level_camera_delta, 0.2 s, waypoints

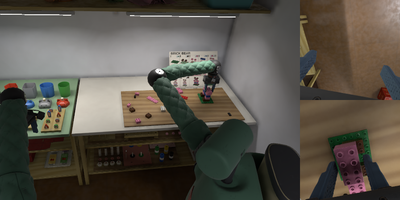R 501 966 1509, 1 100 0, -100 1 -9, 45. L -474 746 716, 0 100 0, -18 0 -98, 110. Base. Camera 1071, 3 58 81, 100 -6 0

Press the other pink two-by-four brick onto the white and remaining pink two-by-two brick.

R500496498500500500500 L500500498500500500500 B500500500
